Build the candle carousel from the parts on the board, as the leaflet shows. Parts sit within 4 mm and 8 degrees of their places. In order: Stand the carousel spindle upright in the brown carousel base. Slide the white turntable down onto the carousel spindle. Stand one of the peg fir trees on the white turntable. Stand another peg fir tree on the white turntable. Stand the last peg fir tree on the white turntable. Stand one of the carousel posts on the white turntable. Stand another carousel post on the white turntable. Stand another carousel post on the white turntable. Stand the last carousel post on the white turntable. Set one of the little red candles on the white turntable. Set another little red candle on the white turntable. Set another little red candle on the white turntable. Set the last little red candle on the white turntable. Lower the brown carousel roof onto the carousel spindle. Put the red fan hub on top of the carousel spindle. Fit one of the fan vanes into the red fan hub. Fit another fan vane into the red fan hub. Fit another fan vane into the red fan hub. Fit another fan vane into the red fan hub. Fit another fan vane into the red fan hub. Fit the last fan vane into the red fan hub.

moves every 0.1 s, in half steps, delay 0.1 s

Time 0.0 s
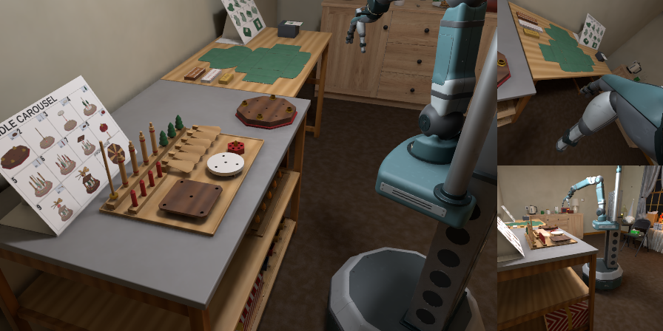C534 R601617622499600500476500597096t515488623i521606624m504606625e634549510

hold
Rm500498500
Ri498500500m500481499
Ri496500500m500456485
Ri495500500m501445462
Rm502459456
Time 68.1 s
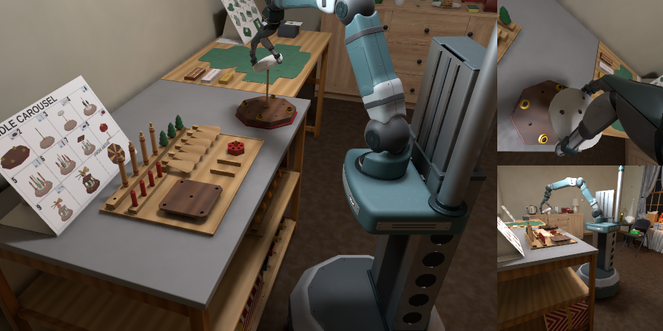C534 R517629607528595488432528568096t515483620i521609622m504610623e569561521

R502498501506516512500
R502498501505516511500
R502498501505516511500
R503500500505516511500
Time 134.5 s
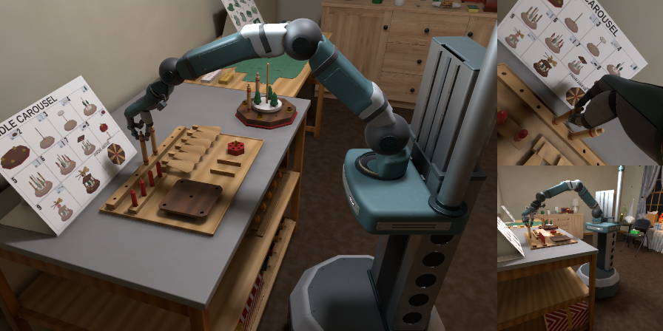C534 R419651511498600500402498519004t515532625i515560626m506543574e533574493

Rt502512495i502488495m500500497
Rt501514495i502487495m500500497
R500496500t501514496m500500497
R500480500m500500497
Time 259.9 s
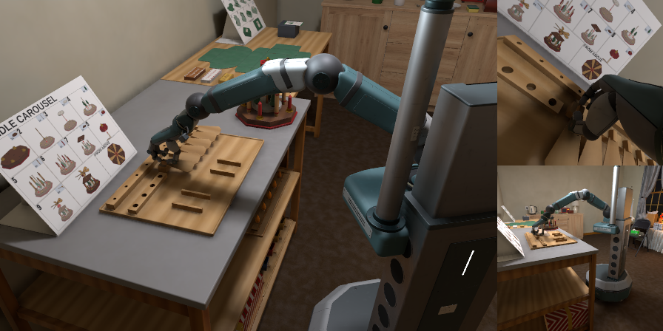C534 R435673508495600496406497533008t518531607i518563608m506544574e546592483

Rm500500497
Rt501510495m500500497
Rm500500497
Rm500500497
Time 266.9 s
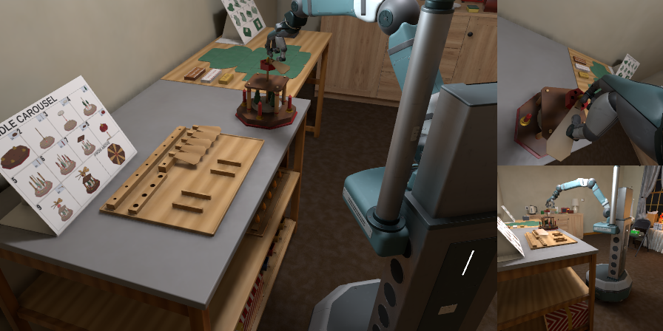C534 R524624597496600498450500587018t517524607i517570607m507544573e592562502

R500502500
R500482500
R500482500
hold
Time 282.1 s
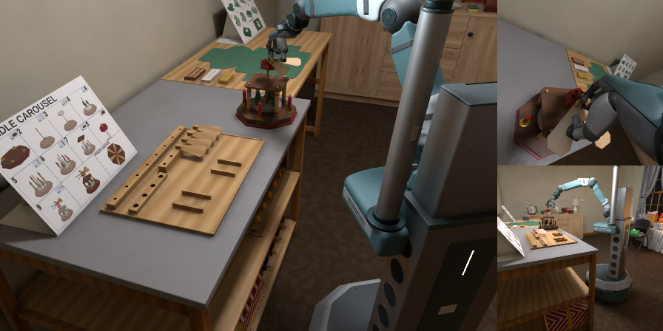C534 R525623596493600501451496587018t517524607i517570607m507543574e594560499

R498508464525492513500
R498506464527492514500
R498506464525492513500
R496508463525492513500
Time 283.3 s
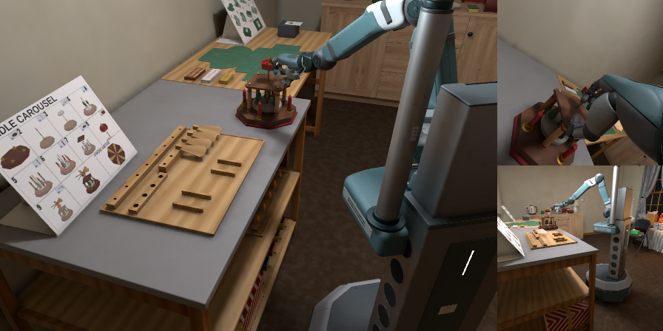C534 R528636583473588538449453572018t517524607i517570607m507543574e602553485

R559500548500514500500
R550500554500514500500
R537500555500512500500
R526500547500508500500
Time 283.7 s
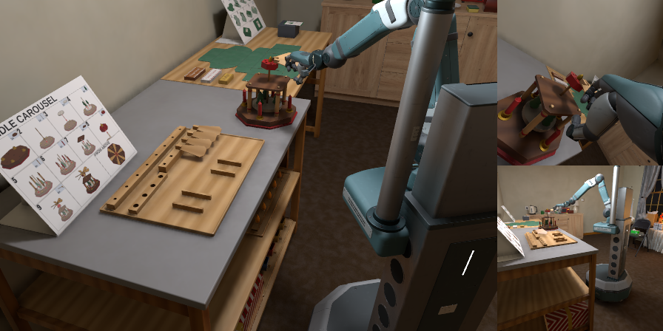C534 R539636591476588541456453576018t517524607i517570607m506544574e604553488

R515500527
hold
hold
R502500501500500500500
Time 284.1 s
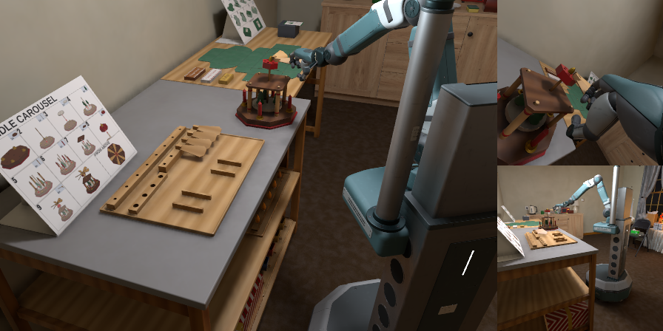C534 R543636599478588542460453579018t517524607i517570607m506544575e603554491

R498498499t500498500i500502500
R484492489498496499500
R466488476495492497500
R440496460493486495500
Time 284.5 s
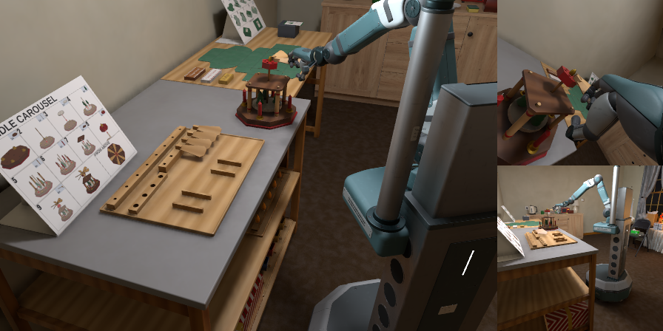C534 R541635598478589541458454578021t517522607i517571607m506544575e603554490

R421510450492482494500
R411520443493480493500
R406522439491478492500
R405522436491478492500
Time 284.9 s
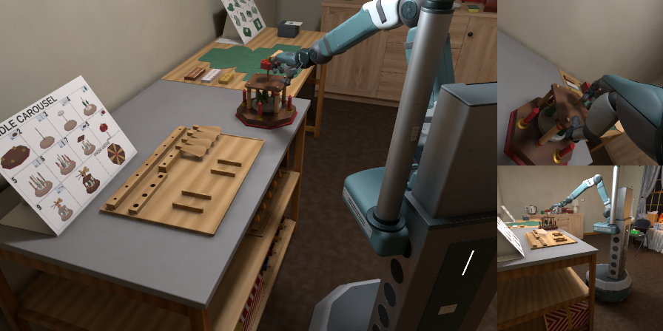C534 R525637587478592533445461574021t517522607i517572607m506544575e600554489

R404522438491478492500
R405524436491480492500
R405524436493480493500
R404524435493480493500
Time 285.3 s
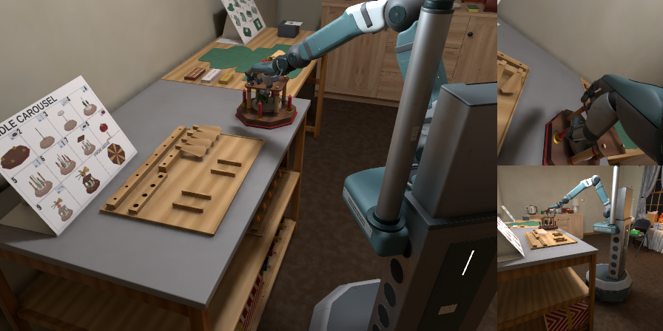C534 R505643573480595523432470566021t517522607i517572607m506544575e592557490

R403524437493480493500
R403524437494480491500
R405522436494480491500
R406522435494482491500
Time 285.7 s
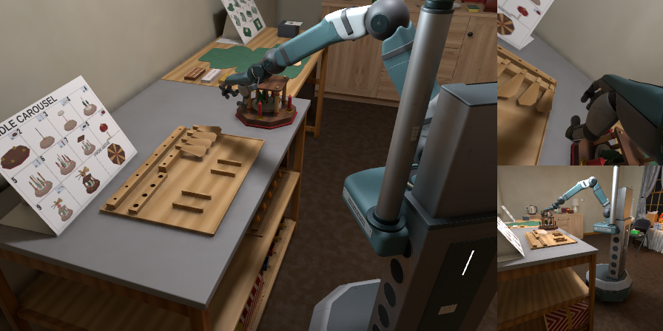C534 R487647561483597516422477558021t517522607i517572607m506544575e582562491

R406524435494482491500
R405524436494482491500
R405524436495482489500
R407526438495482489500
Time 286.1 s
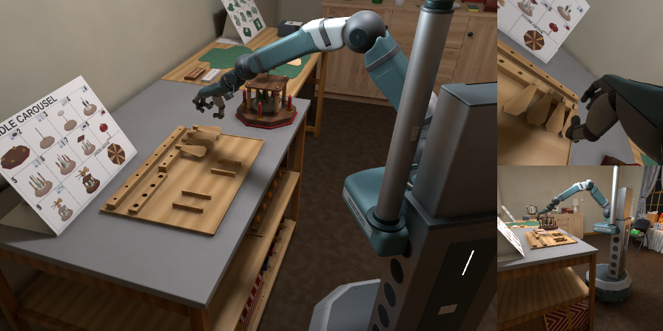C534 R464653546490599509412487545021t517522607i517572607m506544575e569569491

R412530441496484492500
R421536445497486493500
R433544453497488493500
R456546469
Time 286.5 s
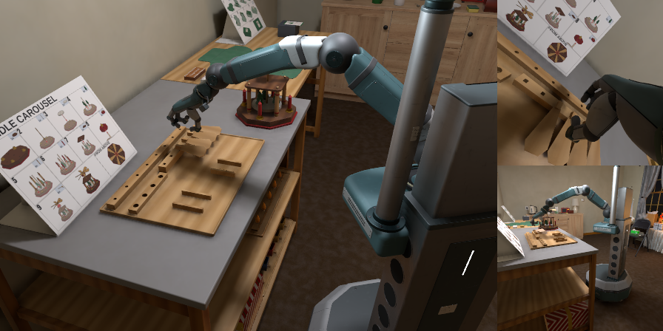C534 R448659535496600506407494536021t517522607i517572607m506544575e556582491

R478542482498496499500
R491524492
hold
hold
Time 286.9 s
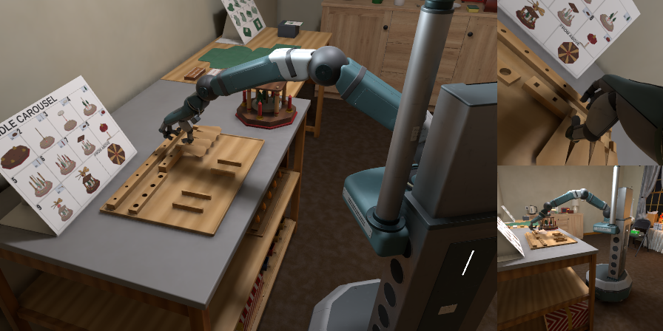C534 R442668531498600505406497533021t517522607i517572607m506544575e550590491

hold
R501510498t500505500i500495500
R501522498
R501524498i500495500
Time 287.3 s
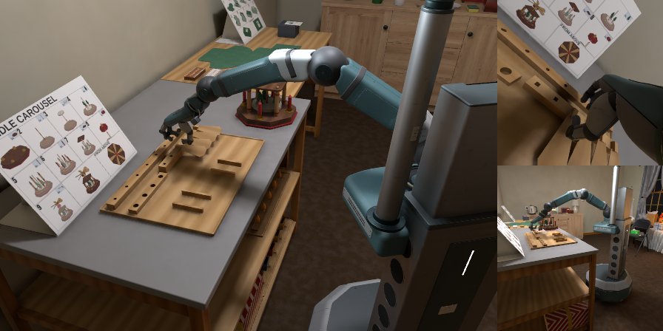C534 R442670530498600505406496533018t517524607i517569608m506544575e550590491

R500520500i500495500
R500512500t500501500i500495500
Rt501502500i501495500
Rt501503500i501495500
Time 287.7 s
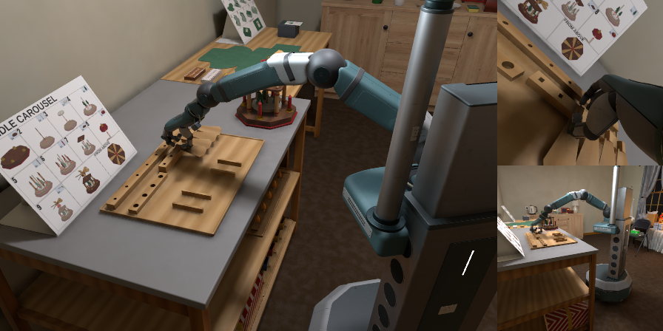C534 R442673530498600505406496533012t517527607i518564608m506544574e549592491

Rt500504500i500499500
Rt500504500
hold
Rt500500499i500496499m500500499
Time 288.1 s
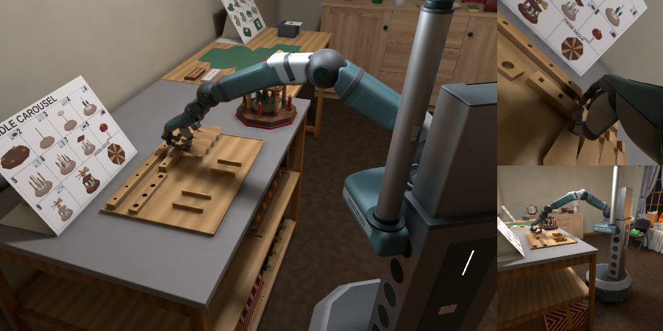C534 R442673530498600505406496533008t517531607i518563608m506544574e549592491

Rt500501498i501494498m501500498
Rt500502498m501500497
Rt500503498i501494497m500500497
Rt500504498m500500497
Ri501493497m500500497
Rt500505498i501492497m500500497
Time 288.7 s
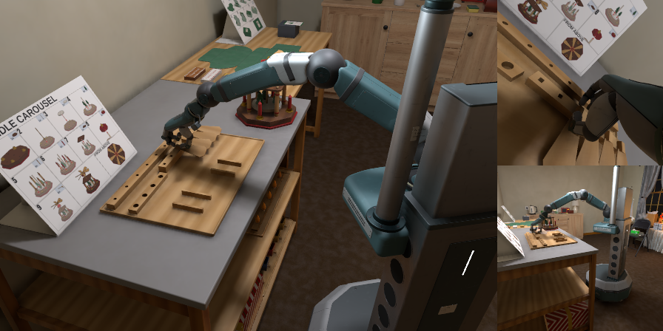C534 R442673530498600505406496533008t518531606i518562608m506544571e549592491

Ri502492496
R501498498t501506497i502491496m500500498
R501486498
R502474501t501507497i502490495m500500498
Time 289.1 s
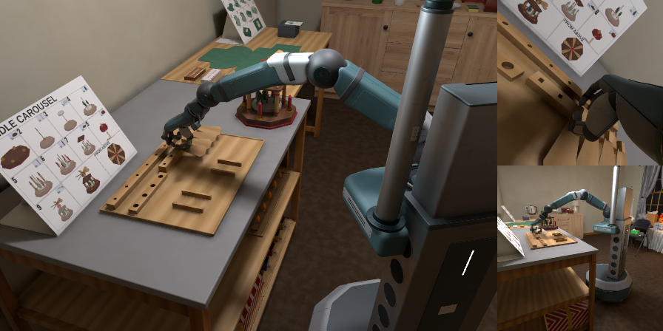C534 R442673530498600505406496533008t517531606i518562609m506544568e549592491

R502466501
R502464501t500509496i501489495m500500498
R509456508499504502500
R521444519499506502500t500510495i501489494m500501498
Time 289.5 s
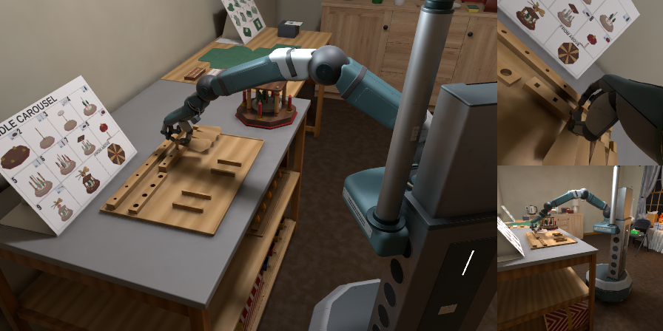C534 R442667530498600505406496533007t518530607i519562609m506544565e550589490

R539442535498510499500
R553444547497514500500
R565450560497516500500
R572454567496518499500
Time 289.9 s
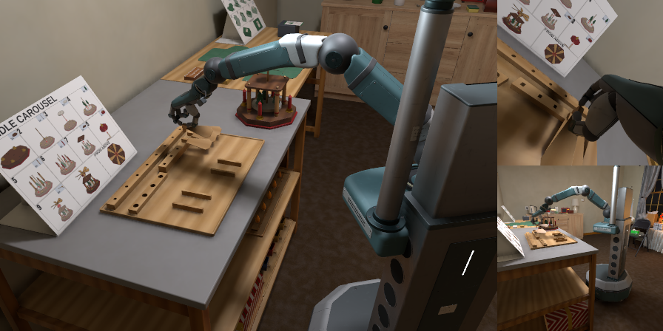C534 R450655537497600504408496540008t518530607i518562609m506545564e557581491

R577458571496520499500
R581460573496522499500
R582458574496522499500
R582460574496522499500
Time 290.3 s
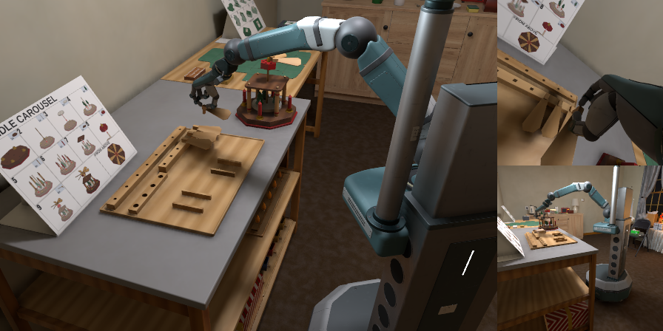C534 R464646550497600501414497551008t518530607i518562609m506545564e567572494

R579460575497522500500
R581460576497522500500
R582458574497522500500
R582460574497524500500
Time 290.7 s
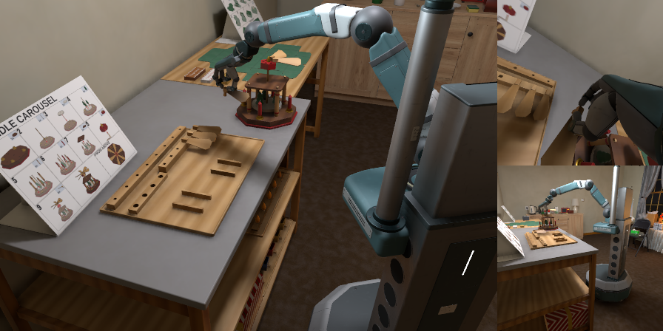C534 R483636568496600499425498567008t518530607i518562609m506545564e576567497

R582460574496524502500
R582460574497524500500
R582458574497522500500
R582460574497522500500
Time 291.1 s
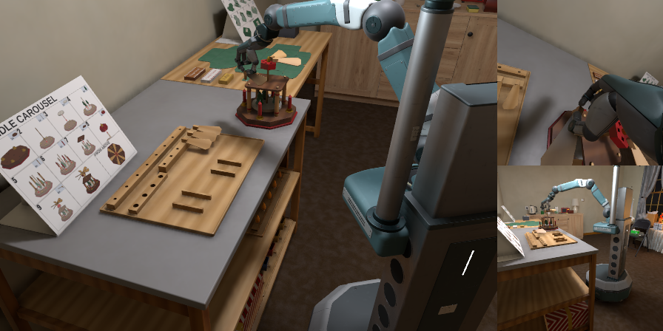C534 R500628583494600497439499579008t518530607i518562609m506545564e584565500

R581464573497522500500
R574470569497522500500
R558488553499516502500
R541504536499510502500
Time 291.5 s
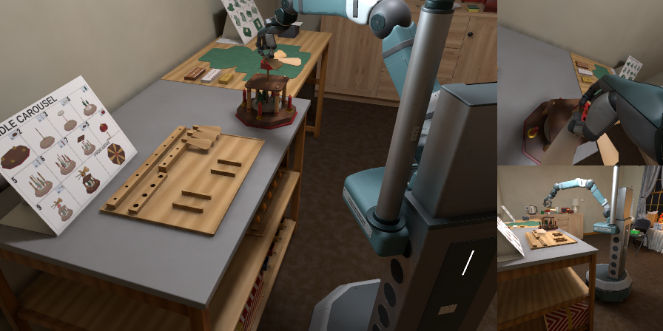C534 R517620598493600495452501588008t518530607i518562609m506545564e588565505

R522506518500506500500
hold
R503500502
hold
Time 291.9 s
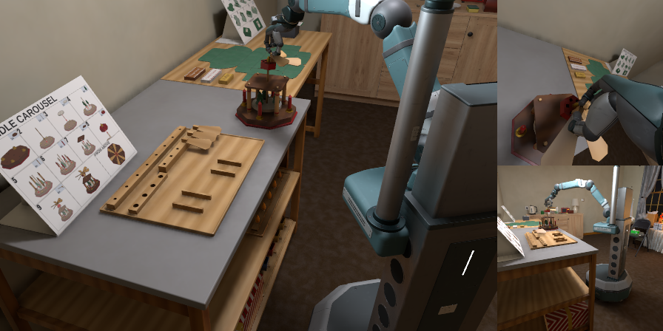C534 R522620603492600495457501590008t518530607i518562609m506545564e590566507

hold
hold
R498500499498500499500
R498502499497498498500
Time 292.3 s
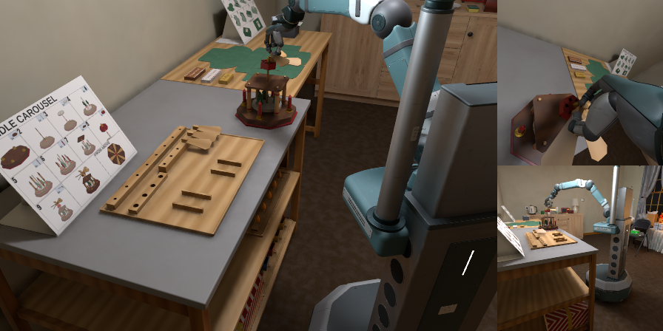C534 R522620603492600495457501590008t518530607i518562609m506545564e590566507

R497502500498498496500
R497502500498498496500
R498502499497498498500
R498502499497498498500
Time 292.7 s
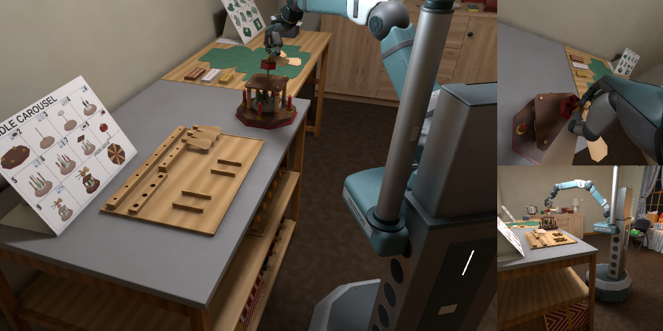C534 R522621603495600493456504590008t518530607i518562609m506545564e589567508

R498506499
R499510502
R500508500
hold
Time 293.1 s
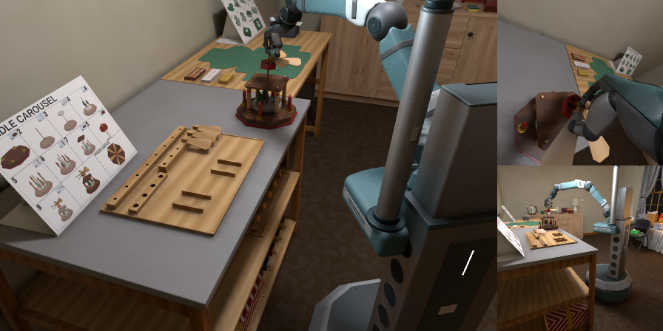C534 R521622603496600492455506589008t518530607i518562609m506545564e588568509

hold
hold
R500504500
R500508500
hold
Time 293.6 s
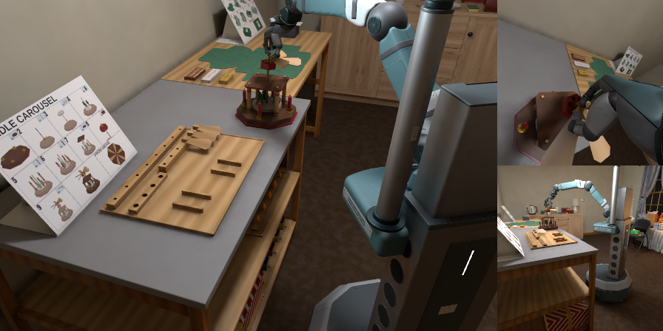C534 R521623603496600492455505589008t518530607i518562609m506545564e588568509

R500502500
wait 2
Rt500506497i501494497
R500498500t500500501i500499500
R500496500t500498500i500502500
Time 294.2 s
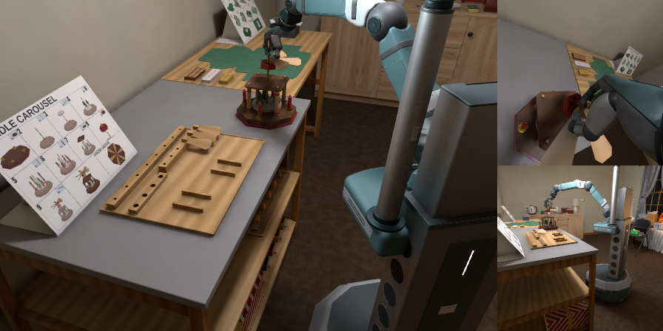C534 R521624603496600492455505589008t518530607i518562609m506545564e588568509

R500496500t500495501i500505500
R500488500t499492501i499509500m500499503
R501482498t499495500i499506499m500499506
R508488489t499498498m500500506
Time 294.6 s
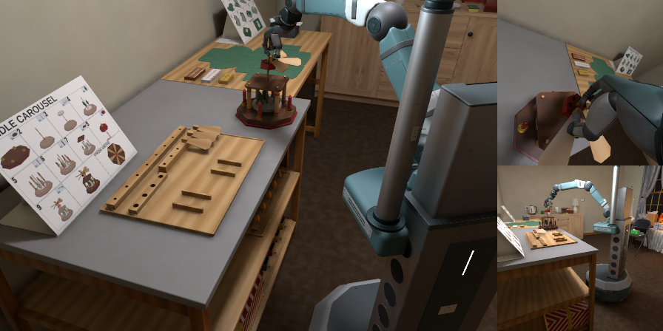C534 R521622603496600492455506589015t518526608i518567609m506545564e588568509

R517498480t500501498m500500506
R518506478500500500500m500500505
R515518481
R507526490
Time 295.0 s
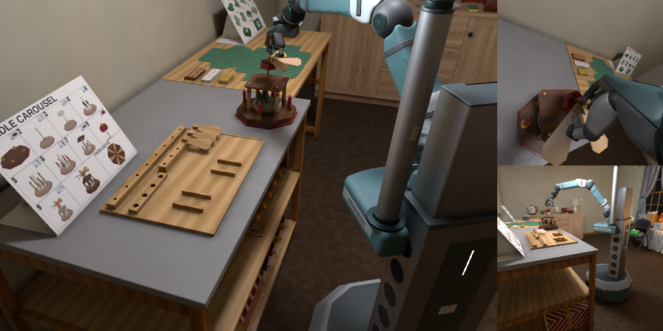C534 R524621599496600492455505589018t517524606i517570608m506544572e590565505

R502522497
R500502500
R502482501
R500482500
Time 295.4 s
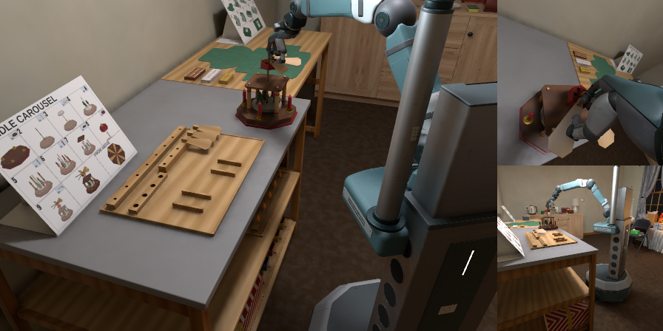C534 R525625598496600492455506589018t517524606i517570608m506544574e591564504

hold
R500500500
hold
R501498498502500501500
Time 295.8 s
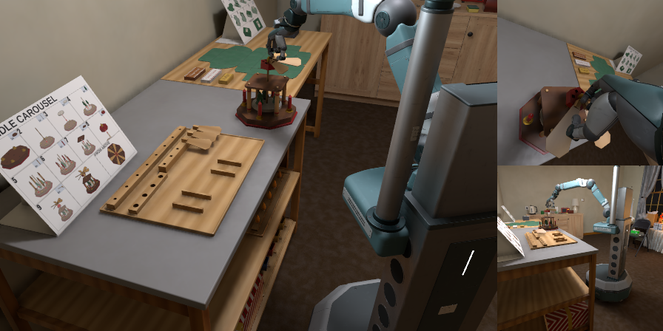C534 R525623598496600492455506589018t517524606i517570608m506544574e591564504

R500500493508498503500
R500502483513496506500
R498504474520492509500
R497504469525490510500
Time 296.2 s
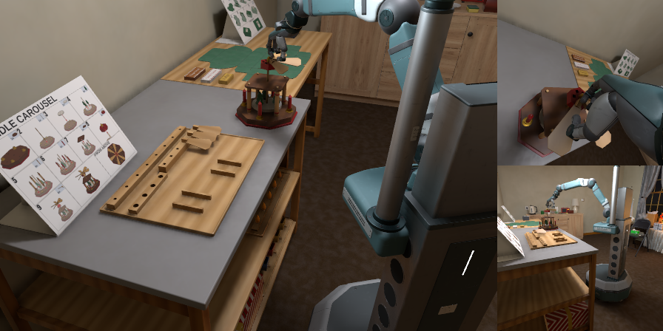C534 R525623597493600497454500589018t517524606i517570608m506544574e593561501

R497504466525492513500
R498506467525492513500
R498506467526492511500
R497506469526492511500
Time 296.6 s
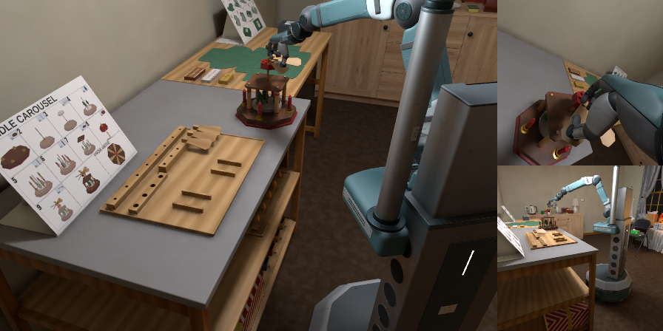C534 R524624590484598515449479583018t517524606i517570608m506544574e598555491

R497508469526492511500
R497512469524492512500
R498528474519494508500
R501544484513496506500
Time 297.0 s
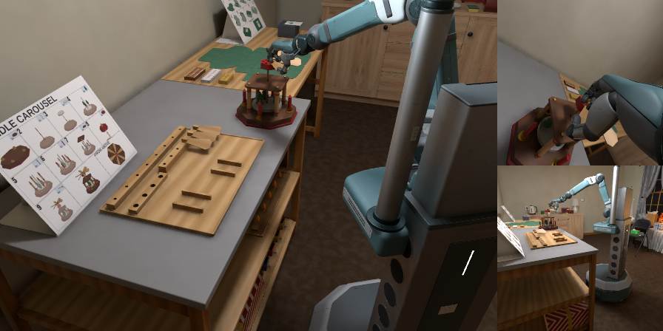C534 R523626584475591532447459574018t517524606i517570608m506544574e602552484

R506546495505500503500
R515538503502502501500
R534522511500506500500
R550506520500510500500
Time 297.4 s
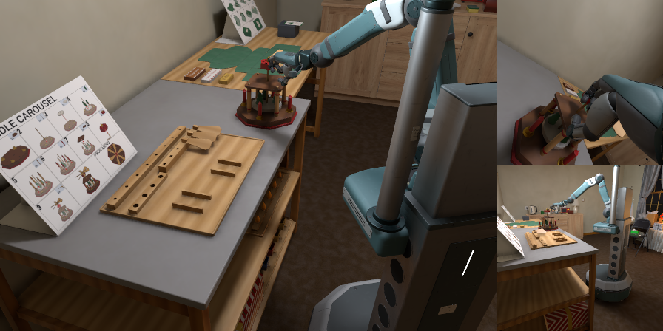C534 R525634583472588538448453571018t517524606i517570608m506544574e601553485

R558500528500512500500m500499501
R561500538500514500500
R555502550500514500500
R548500558500514500500
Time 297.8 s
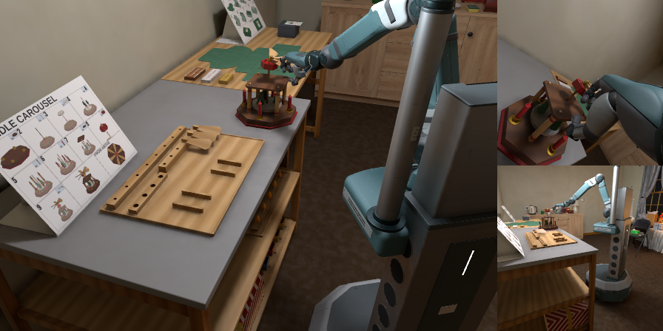C534 R536635589475588540454453575017t517524606i517570608m506543574e604553486

R536500557500510500500
R524502546501508498500
R513502526
R508500510
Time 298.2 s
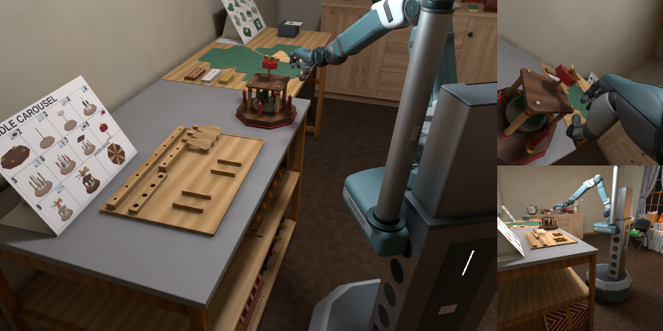C534 R544636600478588542460453579017t517525606i517570608m506543575e603555491

hold
hold
hold
R482492490498496499500t500497500i500502500
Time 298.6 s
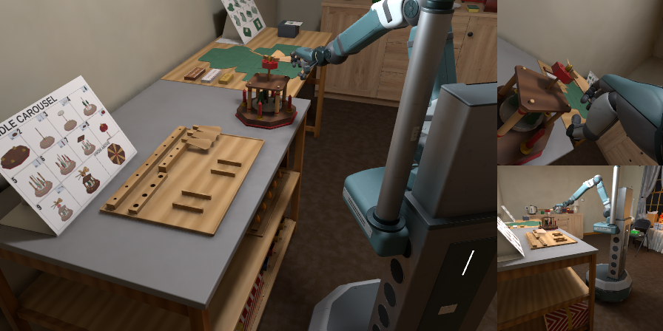C534 R544636601479588542461453579017t517525606i517570608m506543575e603555492

R463486479495492497500
R442494467493486495500i500502500
R423510456493482493500
R413520449491480492500
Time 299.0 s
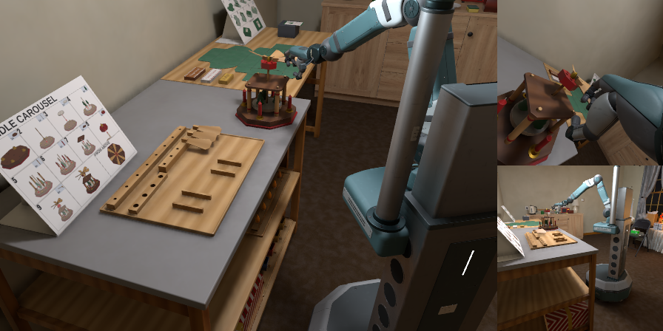C534 R537634597479590539455456578020t517522606i517571608m506543575e602554490

R408522446491480492500
R407524445491478492500
R406524446494478491500
R406524446494478491500
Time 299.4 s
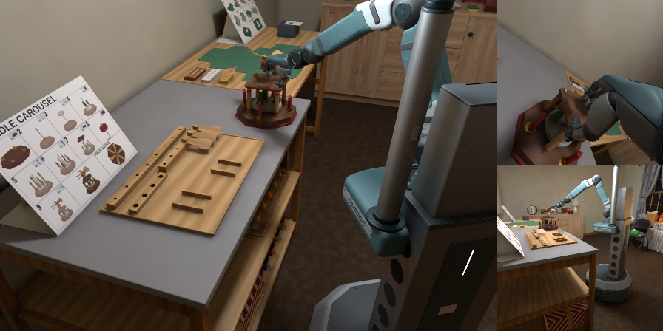C534 R519639586480593530441464572021t517522606i517572608m506543575e596556491

R407524445492480490500
R407524445492480490500
R407522445494480491500
R405524444494480491500
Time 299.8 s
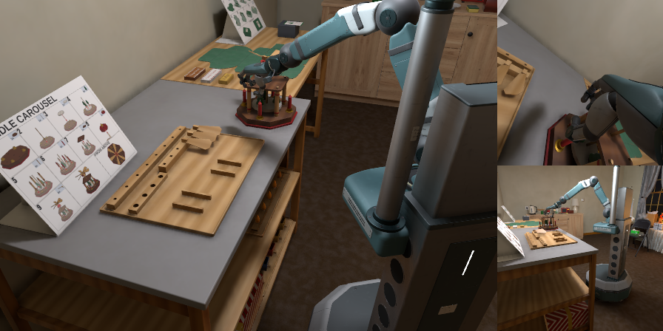C534 R501644576483596523429472564021t517522606i517572608m506543575e587560493

R405524444494480491500
R407524445494482491500
R408522443494482491500
R408524443497482491500
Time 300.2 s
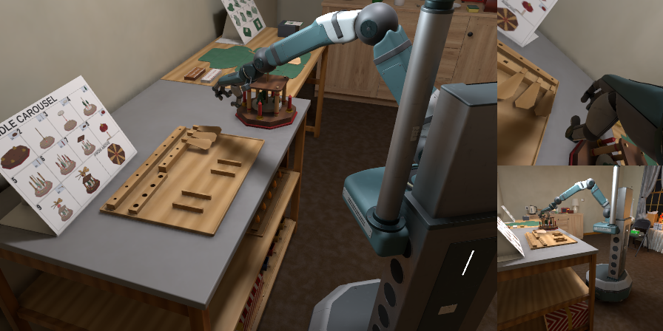C534 R479650562488598516417482553021t517522606i517572608m506543575e576566494

R408524443497482491500
R411526445497482491500
R416530449497484491500
R424538455496486492500
